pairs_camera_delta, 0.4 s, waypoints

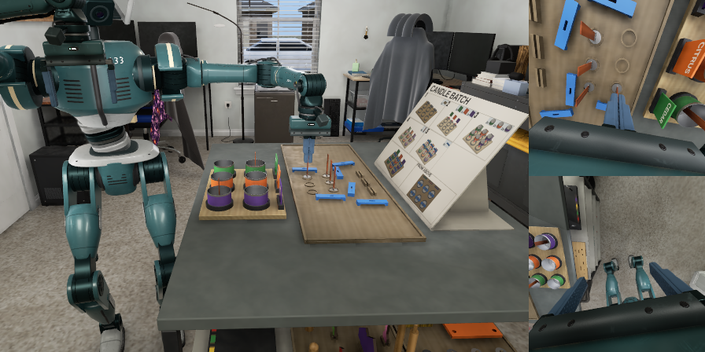R -396 -170 810, 0 92 38, -95 12 -28, 110. L 127 -52 1067, 0 92 39, -100 1 -3, 0. Base. Camera 430, 0 -92 -38

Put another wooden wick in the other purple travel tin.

R: position x=+0 y=+0 z=+0 | L: position x=-9 y=-53 z=-36 rotation rx=-0.1 ry=+0.0 rz=+0.0 | base forward=+0 left=+0 turn_left=+0.0
